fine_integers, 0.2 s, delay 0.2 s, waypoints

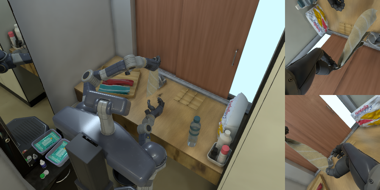R 523 84 1024, 64 76 -5, 76 -65 -1, 49, tips 15 15 124, 21 79 125, 4 79 125, -13 80 121, -27 81 109. L 632 162 1250, 93 33 -17, -19 82 54, 0, tips 10 -45 123, 22 -46 124, 3 -54 128, -13 -47 122, -27 -49 110. Base. Camera -418 -543 2235, 55 42 -72, 60 -80 -1
52306,8432,102350,-17582,-8074,-16589,4927,1500,1489,12386,2091,7896,12522,386,7937,12510,-1269,7975,12133,-2747,8149,10943,63197,16150,125002,2158,17745,6705,0,986,-4524,12307,2181,-4597,12422,321,-5351,12757,-1286,-4705,12175,-2742,-4928,10954,0,0,0

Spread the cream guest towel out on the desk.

52346,8541,101553,-17565,-8073,-16604,4916,1508,1521,12387,2087,7852,12519,390,7844,12506,-1266,7991,12133,-2742,8169,10940,63054,16330,125602,111,18685,4657,0,1820,-6852,11228,1914,-3397,11887,470,-4114,12121,-1285,-4699,12174,-2745,-4963,10953,11,-27,-14
